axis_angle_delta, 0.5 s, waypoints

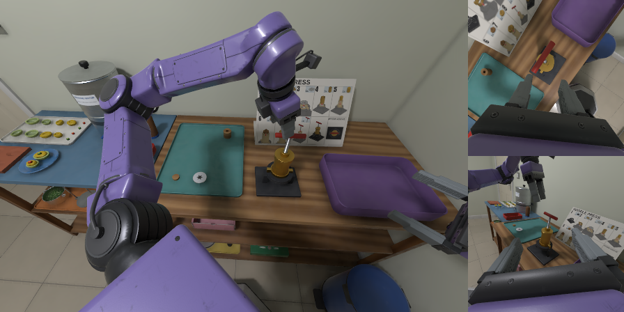R 480 -80 293, 6 100 -7, 94 -3 35, 94. L 459 216 324, 39 -5 -92, -43 -89 -13, 50. Base. Camera 107 54 612, 49 46 -74, 69 -73 0

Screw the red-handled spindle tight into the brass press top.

right position: 0.0 0.0 0.0
left position: -1.5 0.1 0.5; rotation: -0.29 -0.50 0.82 9.1
base: 0.0 0.0 0.0
